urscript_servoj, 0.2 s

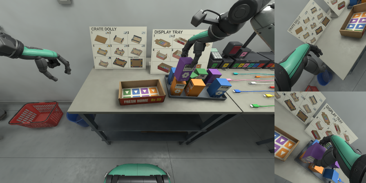R joints 75 55 -42 110 62 -92 35, 547 -235 222, -1 0 -100, 100 9 -1, 55, tips 15 10 124, 24 80 125, 7 80 125, -10 43 56, -22 42 51. L joints 109 88 -87 113 96 -64 -1, 488 341 187, 0 0 -100, -90 44 0, 42, tips 15 -19 124, 24 -75 125, 7 -75 125, -10 -40 66, -21 -39 59. Torso joints 210. Base. Head 0 38. Camera 157 0 438, 68 0 -74, 0 -100 0
servoj([1.3169, 0.9560, -0.7249, 1.9165, 1.0780, -1.6125, 0.6195]) # right
rq_move(109) # right
set_thumb([0.015, 0.010, 0.124]) # right
set_index([0.024, 0.080, 0.125]) # right
set_middle([0.007, 0.080, 0.125]) # right
set_ring([-0.010, 0.043, 0.056]) # right
set_little([-0.022, 0.042, 0.051]) # right
servoj([1.9083, 1.5296, -1.5225, 1.9641, 1.6703, -1.1254, -0.0095]) # left
rq_move(144) # left
set_thumb([0.015, -0.019, 0.124]) # left
set_index([0.024, -0.075, 0.125]) # left
set_middle([0.007, -0.075, 0.125]) # left
set_ring([-0.010, -0.040, 0.066]) # left
set_little([-0.021, -0.039, 0.059]) # left
set_torso([0.210])
set_base([0.000, 0.000, 0.0000])
set_head([0.0010, 0.6639])

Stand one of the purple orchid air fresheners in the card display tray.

servoj([1.3790, 0.8173, -0.8050, 1.9089, 1.0052, -1.6633, 0.7232]) # right
rq_move(149) # right
set_thumb([0.015, 0.022, 0.123]) # right
set_index([0.024, 0.074, 0.125]) # right
set_middle([0.006, 0.073, 0.124]) # right
set_little([-0.021, 0.041, 0.052]) # right
servoj([1.9100, 1.5307, -1.5210, 1.9646, 1.6722, -1.1270, -0.0097]) # left
set_thumb([0.015, -0.018, 0.124]) # left
set_base([0.000, 0.000, -0.0001])
